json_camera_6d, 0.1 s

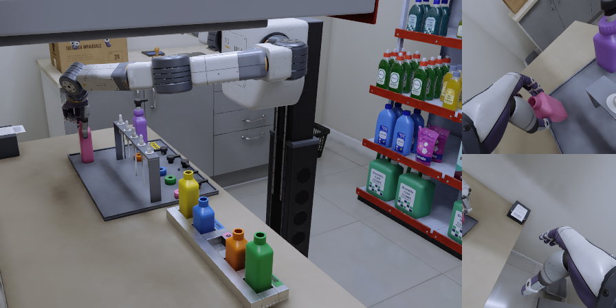R -503 -395 1717, -1 92 39, -90 16 -40, 96, tips 15 -12 123, 21 106 124, 4 106 125, -13 107 122, -28 104 102. L -468 -75 1511, -2 92 39, 39 37 -84, 51, tips 15 -12 125, 24 -77 126, 6 -79 126, -10 -40 66, -21 -39 59. Base. Camera 640, 1 -92 -39
{"right": {"position": [-0.503, -0.395, 1.717], "rotation": [0.432, 0.358, -0.828, -0.902, 0.157, -0.403], "gripper": 0.096, "thumb": [0.015, -0.012, 0.123], "index": [0.021, 0.106, 0.124], "middle": [0.004, 0.106, 0.125], "ring": [-0.013, 0.107, 0.122], "little": [-0.028, 0.104, 0.102]}, "left": {"position": [-0.468, -0.075, 1.511], "rotation": [0.920, -0.138, 0.367, 0.392, 0.367, -0.844], "gripper": 0.051, "thumb": [0.015, -0.012, 0.125], "index": [0.024, -0.077, 0.126], "middle": [0.006, -0.079, 0.126], "ring": [-0.010, -0.040, 0.066], "little": [-0.021, -0.039, 0.059]}, "base": [0.000, 0.000, 0.000]}

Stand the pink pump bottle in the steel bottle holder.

{"right": {"position": [-0.503, -0.395, 1.717], "rotation": [0.432, 0.358, -0.828, -0.902, 0.157, -0.403], "gripper": 0.096, "thumb": [0.015, -0.012, 0.123], "index": [0.021, 0.106, 0.124], "middle": [0.004, 0.106, 0.125], "ring": [-0.013, 0.107, 0.122], "little": [-0.028, 0.104, 0.102]}, "left": {"position": [-0.468, -0.075, 1.511], "rotation": [0.920, -0.138, 0.367, 0.392, 0.367, -0.844], "gripper": 0.035, "thumb": [0.016, -0.022, 0.124], "index": [0.023, -0.073, 0.125], "middle": [0.006, -0.074, 0.125], "ring": [-0.010, -0.040, 0.065], "little": [-0.021, -0.039, 0.058]}, "base": [0.000, 0.000, 0.000]}
